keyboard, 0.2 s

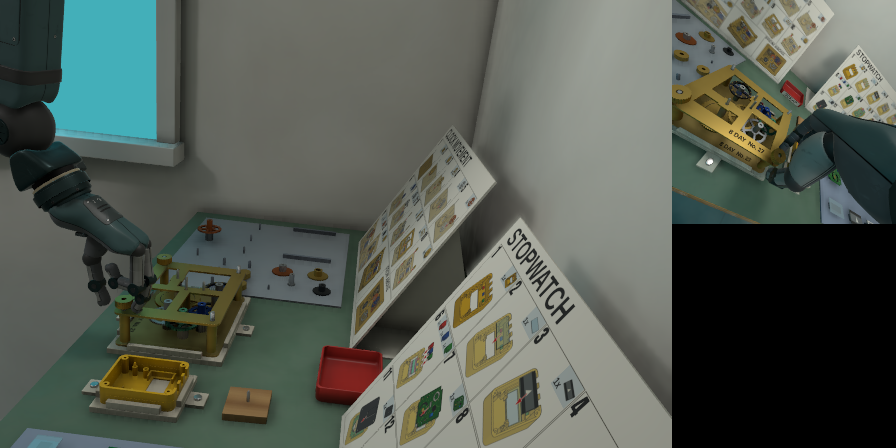R -239 359 655, 0 100 0, 98 0 -22, 17, tips 15 25 124, 15 70 125, 7 43 74. Base. Camera 1230, 3 33 94, 100 -10 0

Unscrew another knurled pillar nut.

> d3 r2 s1 x1 index -1 0 -1
